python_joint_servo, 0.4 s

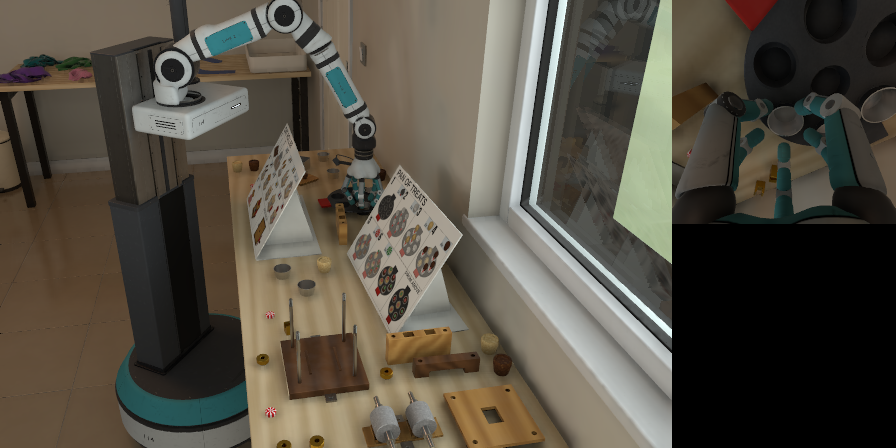R joints -26 59 92 0 29 -8, 561 243 898, 0 0 -100, 83 56 0, 53, tips 0 -35 147, 33 -11 147, 20 28 147, -20 28 147, -33 -11 146. Torso joints 872. Base. Camera 1280 -1492 1773, -38 80 -46, 91 42 0
arm.servo_j([-0.451, 1.037, 1.600, -0.001, 0.501, -0.143])
arm.gripper.move(0.053)
arm.move_thumb(0.000, -0.035, 0.147)
arm.move_index(0.033, -0.011, 0.147)
arm.move_middle(0.020, 0.028, 0.147)
arm.move_ring(-0.020, 0.028, 0.147)
arm.move_little(-0.033, -0.011, 0.146)
torso.move(0.872)
base.move(0.000, 0.000, 0.000)

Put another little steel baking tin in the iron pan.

arm.servo_j([-0.349, 0.883, 1.705, 0.000, 0.551, -0.246])
arm.gripper.move(0.060)
arm.move_thumb(0.000, -0.039, 0.147)
arm.move_index(0.037, -0.012, 0.147)
arm.move_middle(0.022, 0.031, 0.147)
arm.move_ring(-0.022, 0.031, 0.147)
arm.move_little(-0.036, -0.012, 0.146)
